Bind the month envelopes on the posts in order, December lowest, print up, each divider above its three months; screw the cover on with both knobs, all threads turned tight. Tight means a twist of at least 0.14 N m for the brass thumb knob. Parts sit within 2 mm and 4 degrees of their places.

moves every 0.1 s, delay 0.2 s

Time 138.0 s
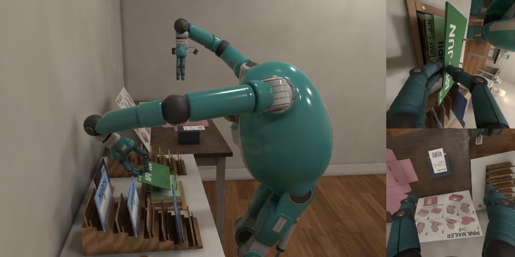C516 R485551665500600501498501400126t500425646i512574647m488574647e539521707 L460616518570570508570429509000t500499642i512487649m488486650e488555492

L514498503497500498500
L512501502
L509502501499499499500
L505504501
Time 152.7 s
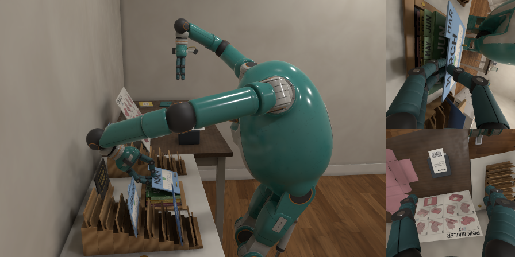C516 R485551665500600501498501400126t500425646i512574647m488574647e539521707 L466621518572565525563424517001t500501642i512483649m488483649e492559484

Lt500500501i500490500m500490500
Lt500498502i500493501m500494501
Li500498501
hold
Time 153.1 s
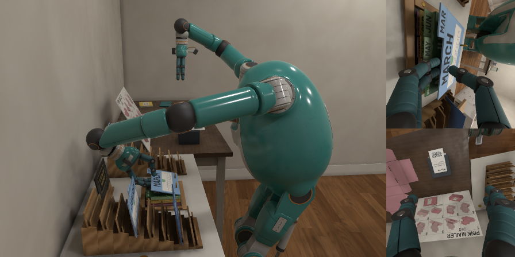C516 R485551665500600501498501400126t500425646i512574647m488574647e539521707 L465621518572565525563424517016t500504641i512470649m488470649e492559484

hold
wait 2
L492496500500500503500
L484491500499500508500
L480482507498501513500
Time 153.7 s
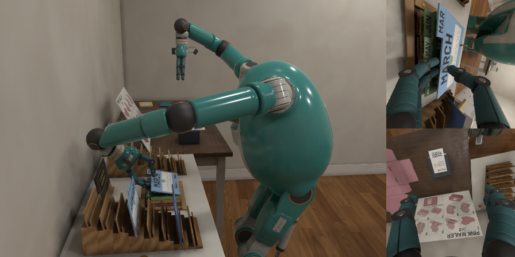C516 R485551665500600501498501400126t500425646i512574647m488574647e539521707 L465621518572565525563424517016t500502642i512470650m488469650e492559484

L479474515496502516500i500499498m500500498
L479469522495502518500i500498498m500499498
L481467525495502518500i500498498m500498498
L482466526496502518500m500498498
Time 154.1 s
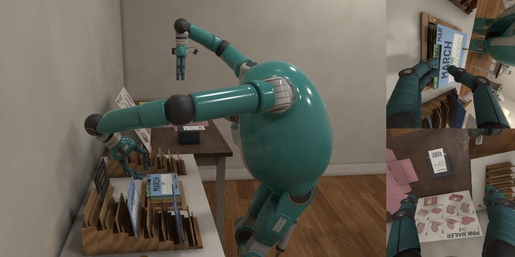C516 R485551665500600501498501400126t500425646i512574647m488574647e539521707 L457614521560577522575436518016t500502642i512470649m488469650e491552485

L482466526496502518500i500499499
L482467527496502518500
L481469528496502518500e498473513
L479473530496502518500
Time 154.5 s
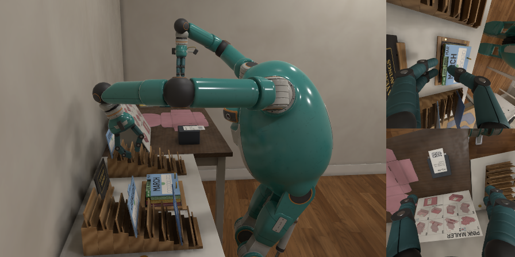C516 R485551665500600501498501400126t500425646i512574647m488574647e539521707 L448600532537592514590461519017t500502642i512468647m488468647e490539486

L478478532495502518500
L476485534495503518500
L474491536496503518500
L474496537496502518500
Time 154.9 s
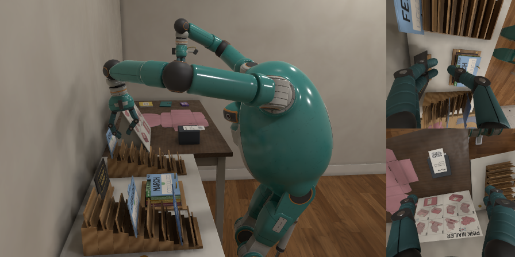C516 R485551665501600501498501400126t500425646i512574647m488574647e539521707 L438589545511599506598488518018t500502642i512468647m488467647e489529494

L474499537496502518500
L473502537496502517500
L474505536497501513500
L478505530499501508500
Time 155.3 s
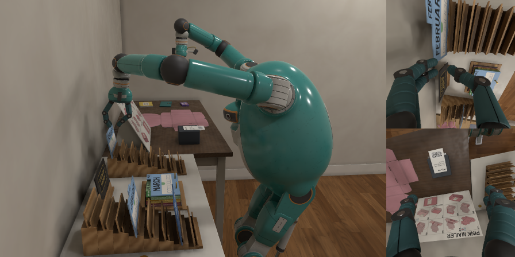C516 R485551665500600501498501400126t500425646i512574647m488574647e539521707 L425586560484599499598515513018t500502642i512468647m488467647e486527507

L483504522
L491503511
hold
L500500500500500500500
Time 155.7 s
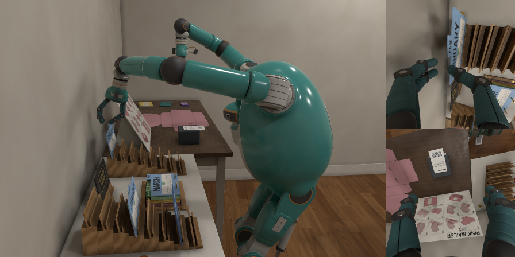C516 R485551665500600501498501400126t500425646i512574647m488574647e539521707 L415588573472596497595528511018t500502642i512468647m488467647e485530523

hold
hold
hold
L502506500
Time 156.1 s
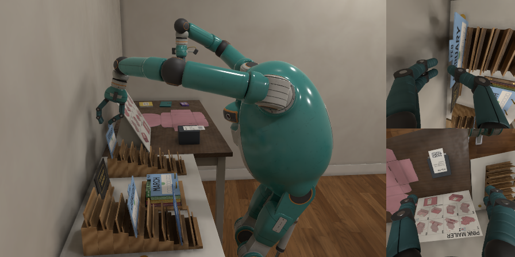C516 R485551665500600501498501400126t500425646i512574647m488574647e539521707 L415588574472596497595528511018t500502642i512468647m488467647e485530524

L503513500
L504519500
L504520500499500501500
L503518500
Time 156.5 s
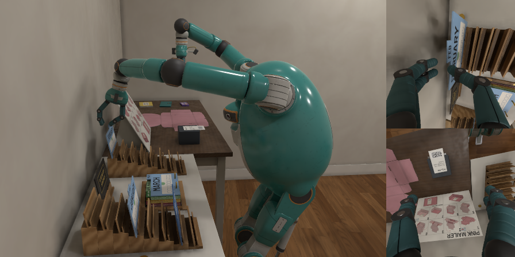C516 R485551665500600501498501400126t500425646i512574647m488574647e539521707 L415591574472596497595528511018t500502642i512468647m488467647e485531524

L502514500
L502508500
L501503500
hold
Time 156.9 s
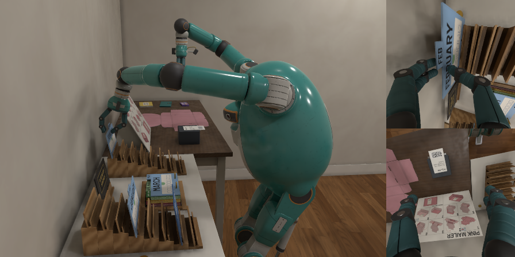C516 R485551665500600501498501400126t500425646i512574647m488574647e539521707 L417598574471596496595529511018t500502642i512468647m488467647e484534522

hold
Lt500495497i500510500m500510500
Li500510502m500509502
Li500510502m500509502
Lt500498499i500511501m500511501
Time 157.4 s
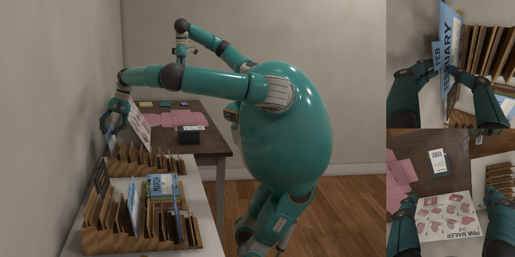C516 R485551665500600501498501400126t500425646i512574647m488574647e539521707 L417599574471596496595529511015t500502641i512469647m488469647e484535522

Li500513499m500513499
Li500513498m500514498
Li500515497m500513498
Lt500498500i500516495m500515497
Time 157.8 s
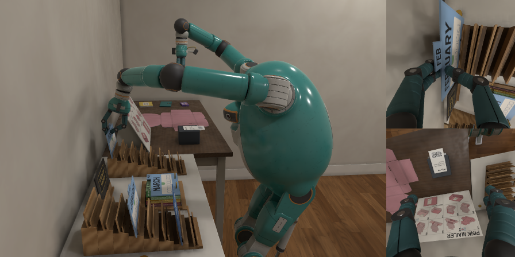C516 R485551665500600501498501400126t500425646i512574647m488574647e539521707 L417599574471596496595529511000t500498639i512482649m488482648e484535522

Li500516494m500514496
Lt500495499
Lt500493498
Lt500491497
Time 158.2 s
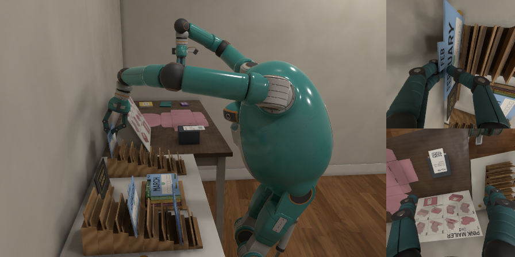C516 R485551665500600501498501400126t500425646i512574647m488574647e539521707 L417598574471596496595530511000t500501641i512487649m488488649e484534522

L500501500
L498492499
L497481497500500499500
L496470489501500498500
L499467479501500495500
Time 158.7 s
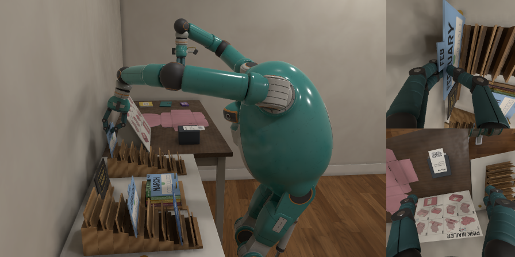C516 R485551665501600501498501400126t500425646i512574647m488574647e538521707 L416596574471596496595529511000t500500641i512487649m488487649e484534522

L507479470501500490500
L516494467501500485500
L521505467502500483500
L523508469502500483500
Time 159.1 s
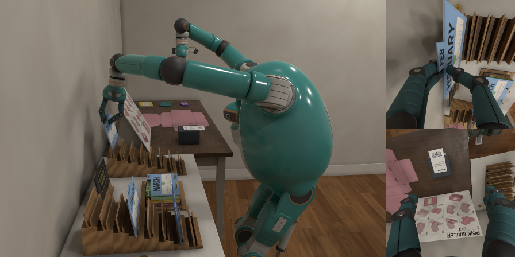C516 R485551665500600501498501400126t500425646i512574647m488574647e539521707 L418586564482598497598518511000t500500641i512487649m488487649e485529518

L525511470502500482500
L525512471502500482500
L524512471501500482500
L524512471501500482500e502508485
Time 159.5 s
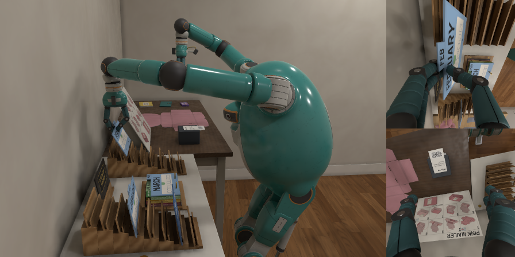C516 R485551665500600501498501400126t500425646i512574647m488574647e539521707 L430590551508600501599492512000t500500641i512487649m488487649e485532507

L525513472502500482500
L524514472502500483500
L523516472502500483500
L523519473502500482500
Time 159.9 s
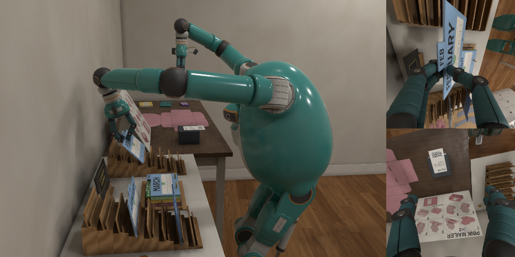C516 R485551665500600501498501400126t500425646i512574647m488574647e539521707 L441595539534594504593466511000t500500641i512487649m488487649e486536500

L522522474501500482500
L521525476501500483500
L520527478502500484500
L518529479501500485500
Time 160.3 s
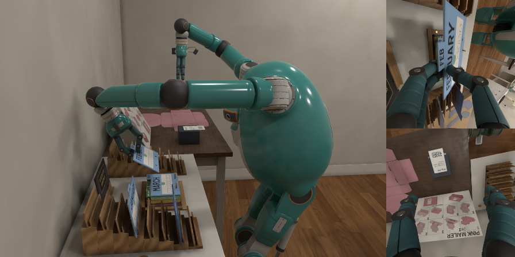C516 R485551665500600501498501400126t500425646i512574647m488574647e539521707 L452603527557582507581442510000t500500641i512487649m488487649e487544495

L515525483500500491500
L511518489500500497500
L505509494
L501504498500500500500
